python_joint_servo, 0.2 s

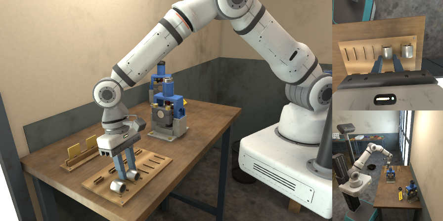R joints -69 45 86 8 57 -139, 246 558 29, -16 -7 -99, -38 92 0, 29. Torso joints 484. Base. Camera -253 770 407, 77 -53 -36, -57 -82 -2
arm.servo_j([-1.203, 0.783, 1.498, 0.147, 0.988, -2.422])
arm.gripper.move(0.029)
torso.move(0.484)
base.move(0.000, 0.000, 0.000)

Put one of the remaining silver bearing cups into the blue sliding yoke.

arm.servo_j([-1.202, 0.741, 1.487, 0.143, 1.039, -2.413])
arm.gripper.move(0.001)
